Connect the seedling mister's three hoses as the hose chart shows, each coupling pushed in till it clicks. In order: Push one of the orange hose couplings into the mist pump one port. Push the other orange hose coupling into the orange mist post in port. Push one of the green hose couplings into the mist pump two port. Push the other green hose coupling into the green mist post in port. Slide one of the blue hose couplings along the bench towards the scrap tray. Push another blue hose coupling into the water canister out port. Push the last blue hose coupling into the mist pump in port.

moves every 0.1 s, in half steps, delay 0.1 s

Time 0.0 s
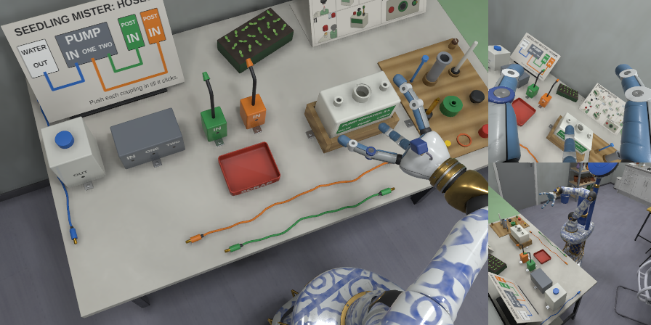C566 R564694357439516577579503562142t500418647i571541647m429541647e549679247

hold
B500503500
B500511500
B500521500
B500530500
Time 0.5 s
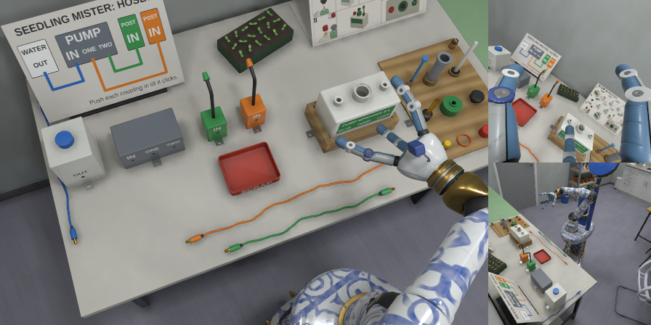C566 R562694355439516577579503562142t500418647i571541647m429541647e548679246

B499537500
B499541500
B500544500
B500544500
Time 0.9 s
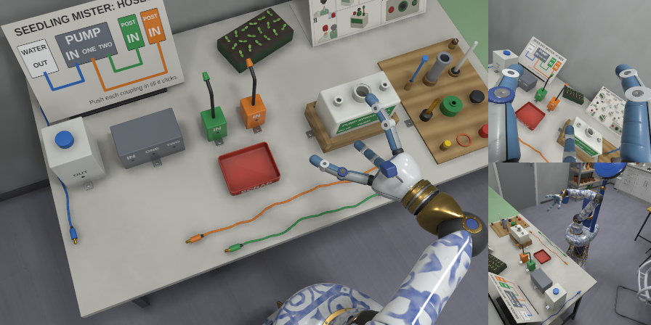C566 R549694345439516577579503562142t500418647i571541647m429541647e536679237

B500542500
B499535500
B500527500
B500517500
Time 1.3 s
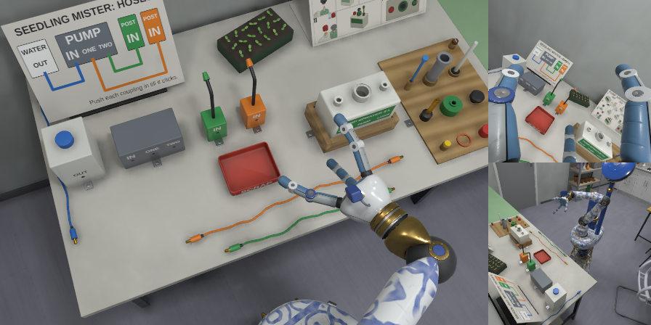C566 R535694336439516577579503562142t500418647i571541647m429541647e521679227

hold
hold
hold
hold
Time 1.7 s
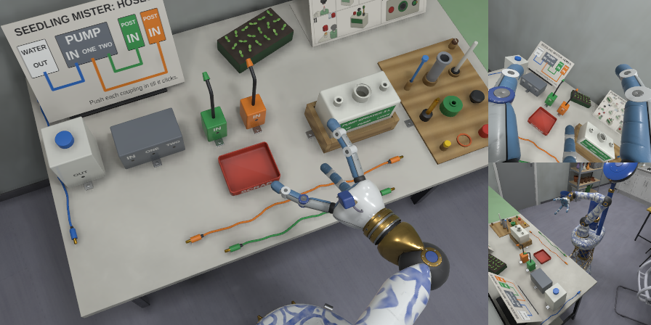C566 R533694334439516577579503562142t500418647i571541647m429541647e518679224

hold
hold
R497506502499498498500t500503500i497499500m503499500
R493514500501494497500t500509500i493496500m507496500
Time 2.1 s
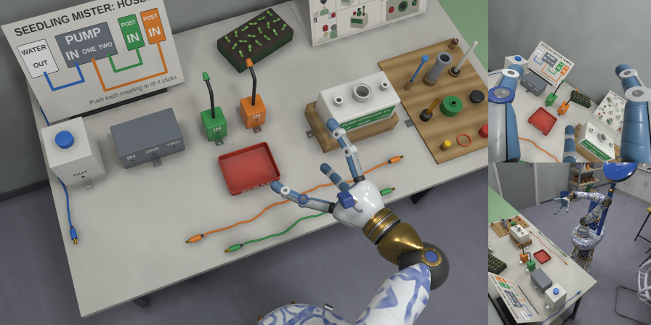C566 R533694334439516577579503562142t500418647i571541647m429541647e518679224

R487528501500488496500t500512500i490494500m510494500
R483538503499484491500t500510500i491494500m509494500
R479546503498480489500t500508500i491495500m509495500
R476550503498478489500t500506500i491495500m509495500
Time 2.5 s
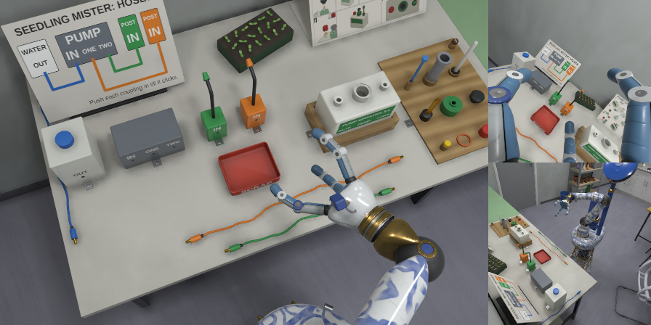C566 R530701334432520571572499569122t500431647i560534647m440534647e521677226

R476550503501478490500t500505500i491495500m509495500
R476552503500476488500t500505500i491495500m509495500e530482534
R476552503500476488500t500507500i491495500m509495500
R474552504500478488500t500508500i491494500m509494500
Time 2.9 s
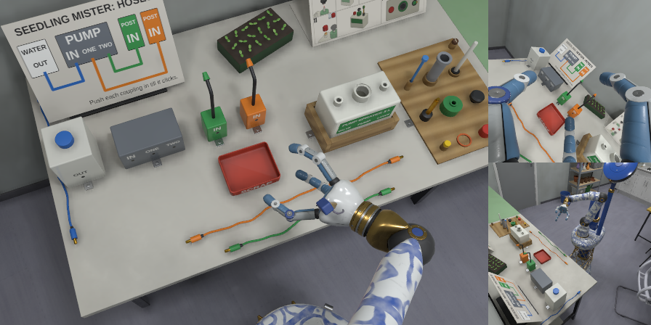C566 R524712334423525559559494580101t500438647i549528647m451528647e528674231

R474550504501478490500t500508500i490494500m510494500
R476550503501478490500t500508500i490494500m510494500
R476552503501478490500t500508500i490494500m510494500
R475552501502478487500t500508500i489494500m511494500
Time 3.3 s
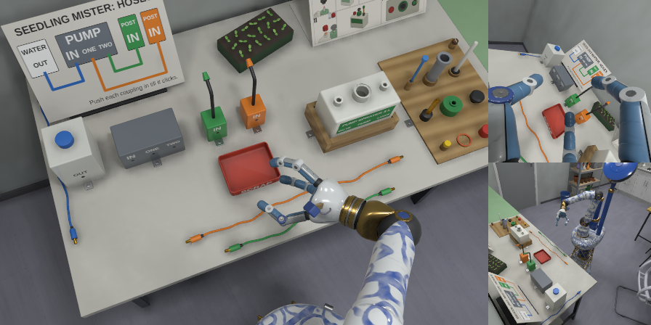C566 R518723335416530546544489589077t500448647i538522647m462522647e536671239

R474550504503478489500t500510500i489494500m511494500
R474550504503478489500t500512499i489494499m511494499
R474552504503478489500t500512499i488493499m512493499
R475552501504478488500t500513500i489494500m511494500
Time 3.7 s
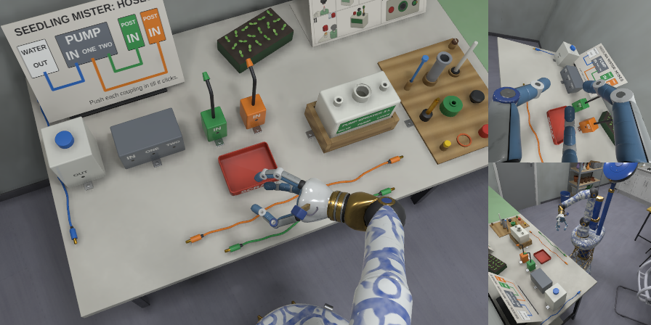C566 R513735335412536532528484595050t500461647i526515647m474515647e544669248

R476550503505478490500t500512500i496498500m504498500
R474550504504478491500t500511500i496498500m504498500
R474550504504478491500t500504500i498499499m502499499
R474550504505478490500t500507497i486492494m514492494
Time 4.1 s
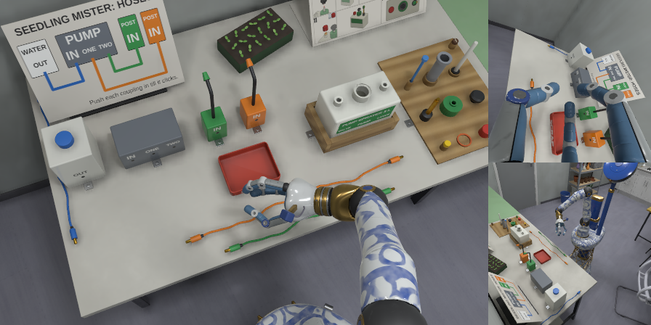C566 R507746335411541518510479597029t500475646i518511647m482511647e552669259

R473552502505478490500t500502500i499499500m501499500
R474552504505478490500t500504500
R475550501505478490500t500501502
R473550502508478490500t500501499i499499499m501499499e525518553
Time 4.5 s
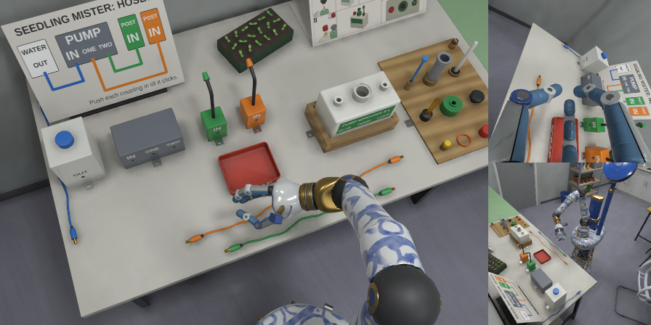C566 R501757335412547505492475596021t500479646i515508646m485508646e558672271

R474550504508480490500t500511495i485491492m515491492
R474550504507480491500t500502500i501501500m499501500
R473550502507478491500i505503502
R475550501509478492500
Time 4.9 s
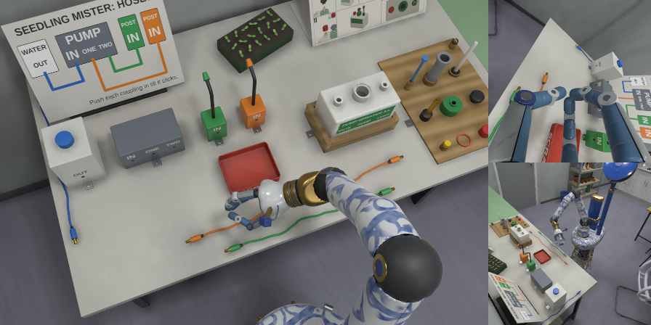C566 R495768336415552493475471592009t500484645i510505643m490505643e562676283

R476550503509478492500t500498501
R473550502509478492500m498501501
R473550502508478493500
R473550502509480495500
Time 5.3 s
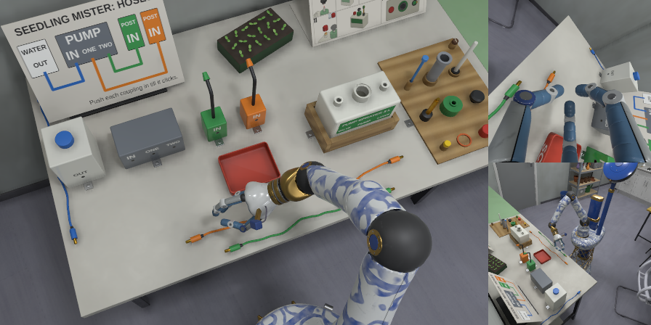C566 R490780336420557483458467584022t500481646i516509646m484509646e563683295

R475552501510480494500
R476550498510478494500
R477550497510480494500
R479546496509484495500
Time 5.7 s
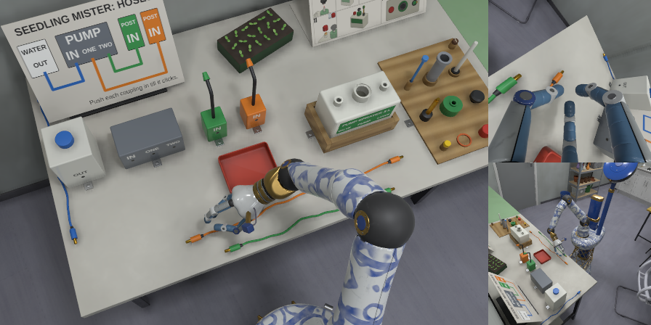C566 R485791336426562474444463574022t500481646i517509646m483510646e560690306

R484540496507488496500
R486532497503492498500
R491524496502496499500
R495514499
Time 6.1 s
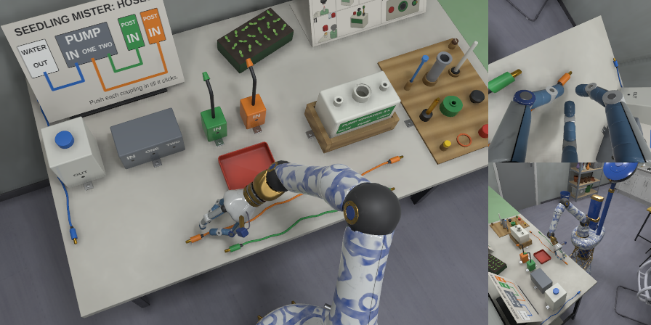C566 R481799335429564470437462567022t500481646i517509646m483510646e558696312

hold
R500500500
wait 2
R499502498
R498506497
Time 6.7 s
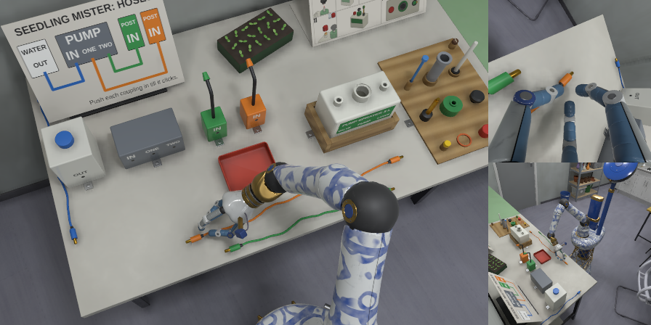C566 R481801334429564470437461567022t500481646i517509646m483510646e557697313

R494508494
R494508494
R496508493
R496508493
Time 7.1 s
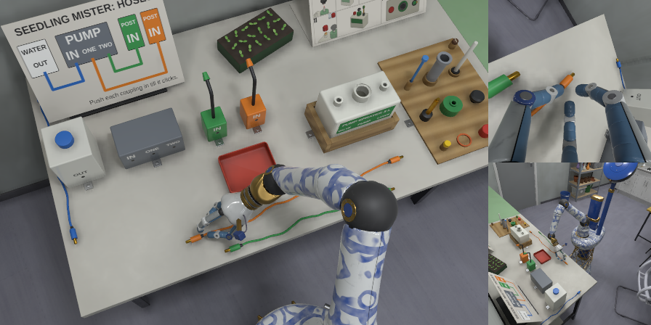C566 R480802333429564470437462567022t500481646i517509646m483510646e557698314

R494508494
R494508494
R494508494
R494508494
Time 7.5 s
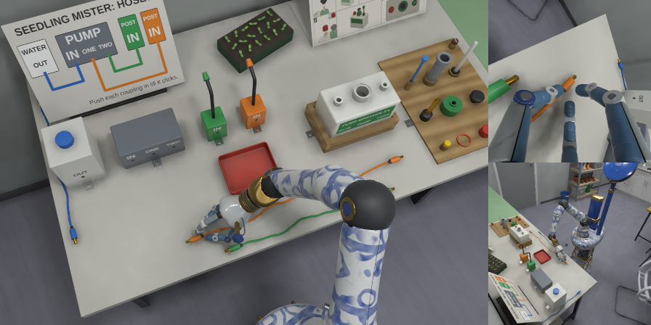C566 R479804332429564470437462567022t500481646i517509646m483510646e557699315

R495508496
R496510498
R497510499
R499508498
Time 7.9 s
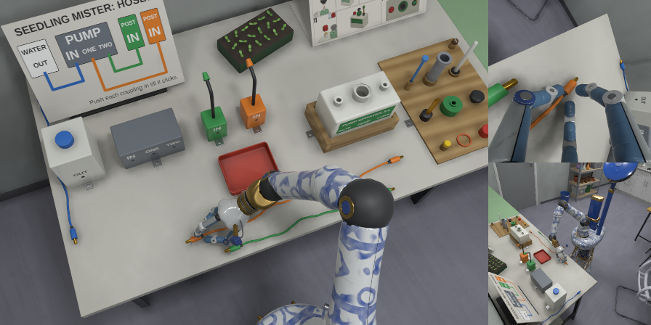C566 R478806331429564470437462567022t500481646i517509646m483510646e557700316

R500506500
R500506500
R500506500
R500506500
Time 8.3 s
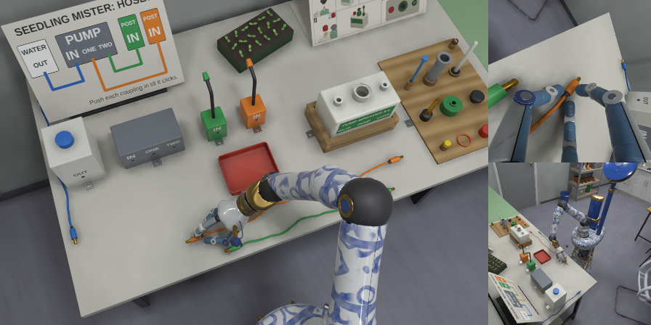C566 R478808331429564470437461567022t500481646i517509646m483510646e557701317

R500506500
R500500500
Rt500498501
hold
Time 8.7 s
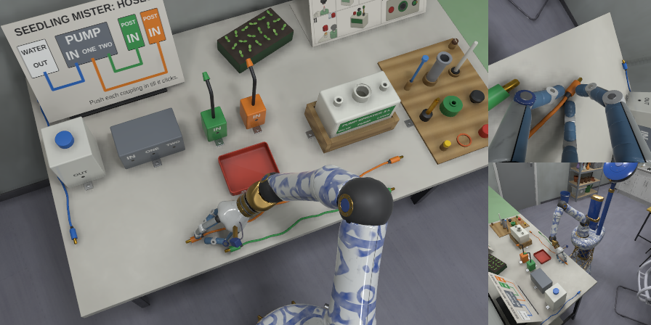C566 R478808331429564470437462567021t500482646i517509646m483510646e557702317

Rt500498501
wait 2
R500500500499502498500t500500501i499500500m502499500
Rt500504500i496498500m504498500
R500502500
Rt500505500m504498500
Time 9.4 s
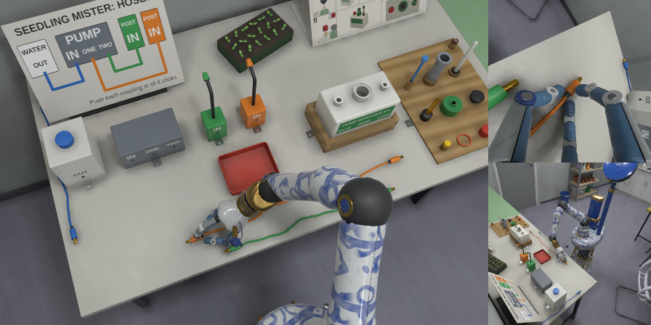C566 R478808331429565471437462568020t500483647i516509646m485509647e556701317

R500502500t500504500i496498500m504497500
R500504500t500504500i496498500m504497500
Rt500505500m504497500
Rt500499500i496498500m500499500
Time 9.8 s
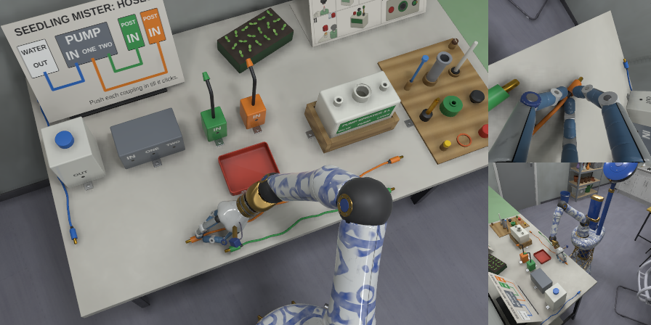C566 R478809331429565471437462568009t500488646i511507646m489507647e556702317

Rt500501499i498499499m503498498
Rt500505498i494496497m508495496
R500496500t500507498i492495496m509494496
R500488500
